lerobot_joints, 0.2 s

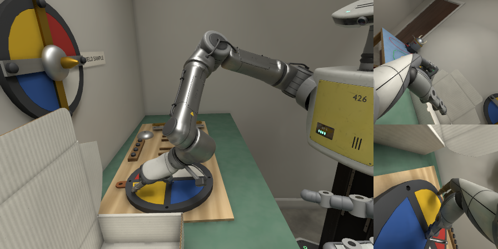R joints 111 28 -121 83 -112 69 -106, 704 -131 39, 6 -57 -82, 100 2 6, 74, tips 9 -10 133, 17 112 134, 7 47 80, -11 44 71. L joints 5 29 26 144 -152 59 -81, 538 298 249, 81 -59 2, -58 -81 -9, 104, tips 9 10 133, 25 -112 135, 6 -113 135, -11 -113 131. Torso joints 652. Base. Camera 747 447 452, -26 -90 -34, -96 29 -4
{"right_j1.pos": 111.0, "right_j2.pos": 28.1, "right_j3.pos": -120.8, "right_j4.pos": 82.9, "right_j5.pos": -111.8, "right_j6.pos": 68.7, "right_j7.pos": -105.6, "right_grip.pos": 71, "right_thumb_x.pos": 8.7, "right_thumb_y.pos": -10.5, "right_thumb_z.pos": 132.8, "right_index_x.pos": 16.6, "right_index_y.pos": 111.8, "right_index_z.pos": 134.0, "right_middle_x.pos": 7.1, "right_middle_y.pos": 47.0, "right_middle_z.pos": 79.6, "right_ring_x.pos": -10.6, "right_ring_y.pos": 43.6, "right_ring_z.pos": 71.1, "left_j1.pos": 4.7, "left_j2.pos": 28.7, "left_j3.pos": 26.0, "left_j4.pos": 144.3, "left_j5.pos": -151.7, "left_j6.pos": 58.9, "left_j7.pos": -80.8, "left_grip.pos": 100, "left_thumb_x.pos": 8.8, "left_thumb_y.pos": 9.9, "left_thumb_z.pos": 133.1, "left_index_x.pos": 24.9, "left_index_y.pos": -112.5, "left_index_z.pos": 134.8, "left_middle_x.pos": 6.5, "left_middle_y.pos": -112.5, "left_middle_z.pos": 135.3, "left_ring_x.pos": -11.4, "left_ring_y.pos": -113.2, "left_ring_z.pos": 131.3, "t1.pos": 652.2, "forward.pos": 0.0, "left.pos": 0.0, "turn_left.pos": 0.0}

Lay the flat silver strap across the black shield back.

{"right_j1.pos": 111.2, "right_j2.pos": 28.5, "right_j3.pos": -120.9, "right_j4.pos": 83.7, "right_j5.pos": -111.8, "right_j6.pos": 68.9, "right_j7.pos": -105.4, "right_grip.pos": 71, "right_thumb_x.pos": 9.1, "right_thumb_y.pos": -10.4, "right_thumb_z.pos": 132.7, "right_index_x.pos": 16.7, "right_index_y.pos": 111.9, "right_index_z.pos": 134.0, "right_middle_x.pos": 7.1, "right_middle_y.pos": 47.1, "right_middle_z.pos": 78.9, "right_ring_x.pos": -10.6, "right_ring_y.pos": 43.4, "right_ring_z.pos": 70.8, "left_j1.pos": 4.7, "left_j2.pos": 28.7, "left_j3.pos": 26.0, "left_j4.pos": 144.3, "left_j5.pos": -151.7, "left_j6.pos": 58.9, "left_j7.pos": -80.8, "left_grip.pos": 100, "left_thumb_x.pos": 8.8, "left_thumb_y.pos": 9.9, "left_thumb_z.pos": 133.1, "left_index_x.pos": 24.9, "left_index_y.pos": -112.5, "left_index_z.pos": 134.8, "left_middle_x.pos": 6.5, "left_middle_y.pos": -112.5, "left_middle_z.pos": 135.3, "left_ring_x.pos": -11.4, "left_ring_y.pos": -113.2, "left_ring_z.pos": 131.3, "t1.pos": 652.2, "forward.pos": 0.0, "left.pos": 0.0, "turn_left.pos": 0.0}
